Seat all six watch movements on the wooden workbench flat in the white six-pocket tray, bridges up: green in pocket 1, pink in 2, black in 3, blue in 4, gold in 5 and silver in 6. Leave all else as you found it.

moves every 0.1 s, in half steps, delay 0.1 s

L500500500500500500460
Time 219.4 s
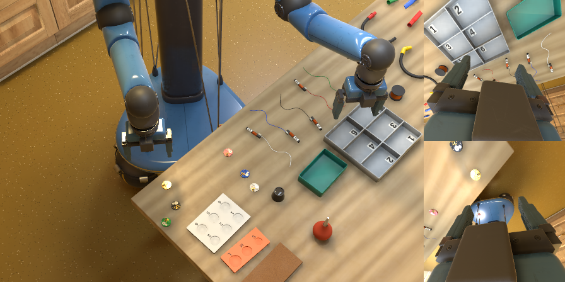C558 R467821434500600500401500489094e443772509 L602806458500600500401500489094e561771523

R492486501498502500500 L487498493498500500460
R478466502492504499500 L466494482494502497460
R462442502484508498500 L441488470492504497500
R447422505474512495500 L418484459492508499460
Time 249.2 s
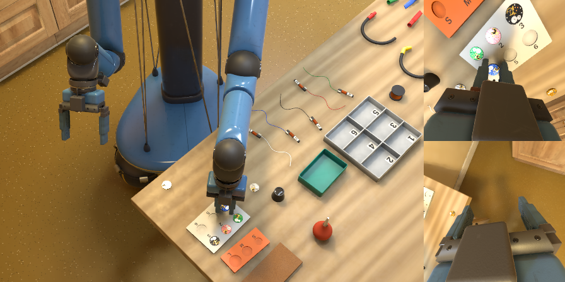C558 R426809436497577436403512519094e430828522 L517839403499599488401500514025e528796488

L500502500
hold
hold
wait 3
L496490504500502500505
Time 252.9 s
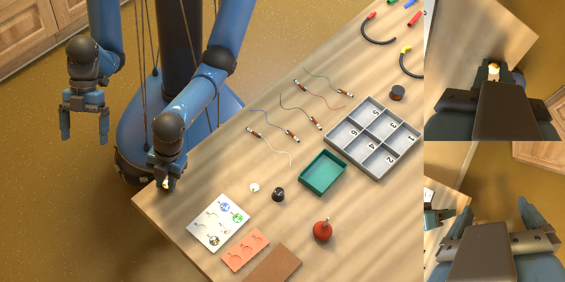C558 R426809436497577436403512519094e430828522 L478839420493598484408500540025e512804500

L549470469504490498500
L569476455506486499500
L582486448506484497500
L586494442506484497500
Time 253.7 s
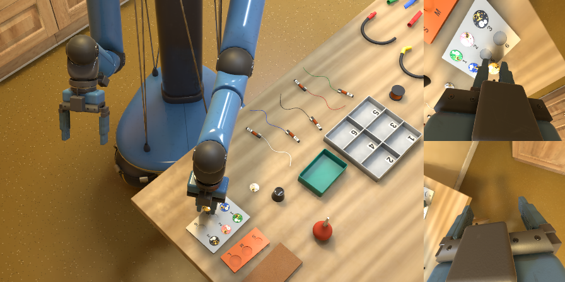C558 R426809436497577436403512519094e430828522 L506835400498600493402500520025e522788483

L512514483
L503510490
L500506496
hold
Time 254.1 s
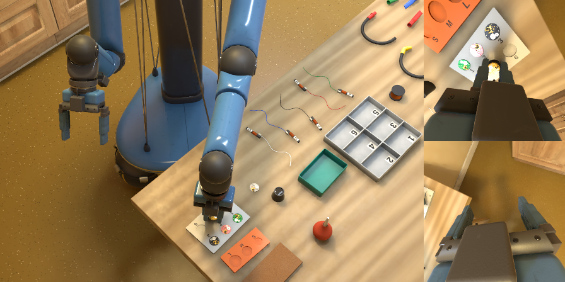C558 R426809436497577436403512519094e430828522 L509838396499600493402500517025e524782479

hold
hold
L498502500
L498506498
L498506498
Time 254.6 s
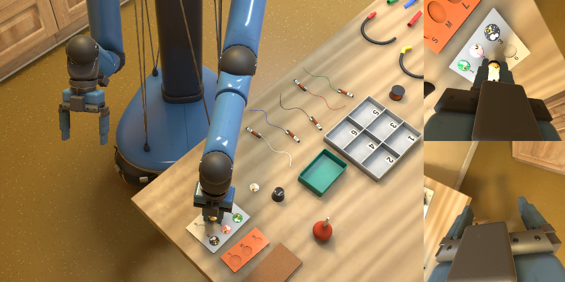C558 R426809436497577436403512519094e430828522 L509838396499600493402500518025e524782479

L500504498
L500502498
L500502498500500500510
L500502500502500500507
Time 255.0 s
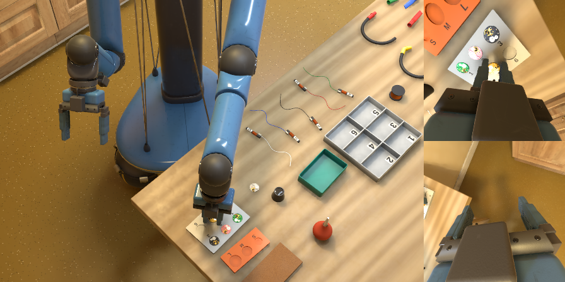C558 R426809436497577436403512519094e430828522 L509839395499600492402500518025e524781479

hold
hold
hold
hold
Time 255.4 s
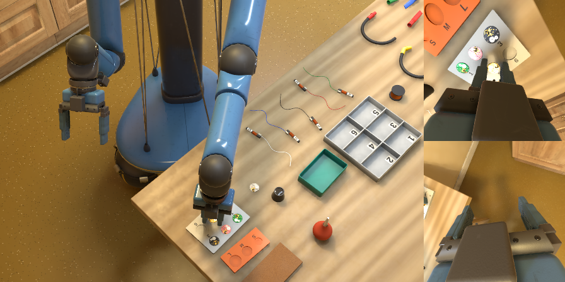C558 R426809436497577436403512519094e430828522 L509839395499600493402500518031e524780478

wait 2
L502490502498500500505
L508480505496498500500
L522476516492496501500
L535476530488494501500
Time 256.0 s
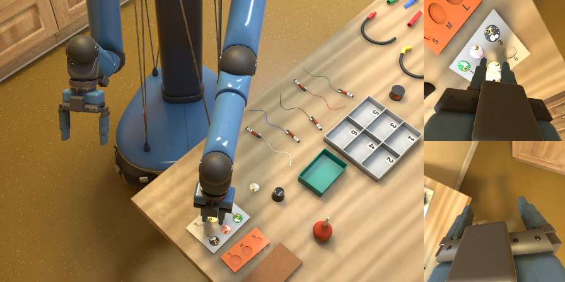C558 R426809436497577436403512519094e430828522 L509837396499600492401500517032e524783479

L550480543486492503500
L563486553482488502500
L573494558482488502500
L572500560482488500500
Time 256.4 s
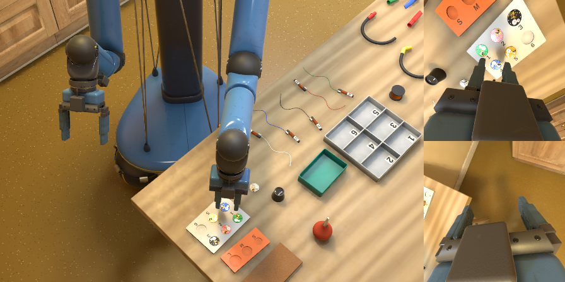C558 R426809436497577436403512519094e430828522 L520833404498598480401500510036e530801491

L565506553482490500500
L554510544486490501500
L535514530492494501500
L518516516496498500500
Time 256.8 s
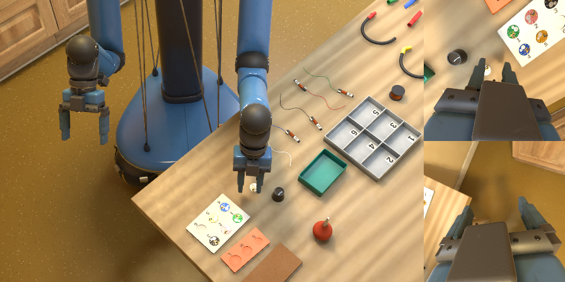C558 R426809436497577436403512519094e430828522 L534834416499594467400500502036e537815506

L508512505
hold
hold
hold
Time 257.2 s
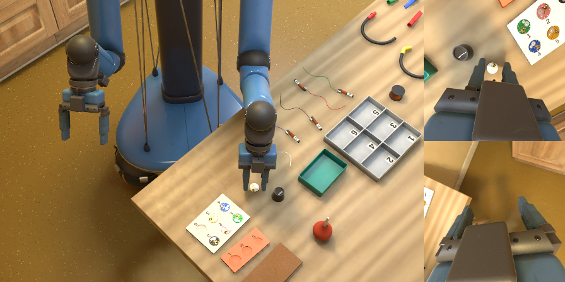C558 R426809436497577436403512519094e430828522 L537836418500594465400500501036e538817510

L502510502
L504522502
L502518500
L500508500
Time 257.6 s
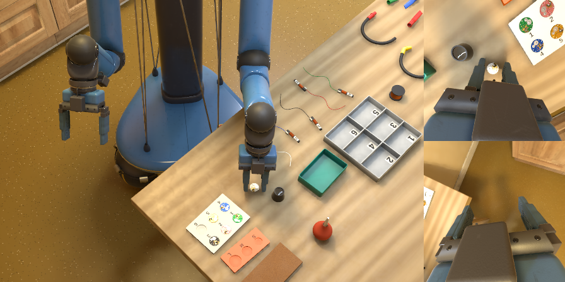C558 R426809436497577436403512519094e430828522 L537839418500594466400500501036e538818511

hold
hold
L500498500500500500485
hold
hold
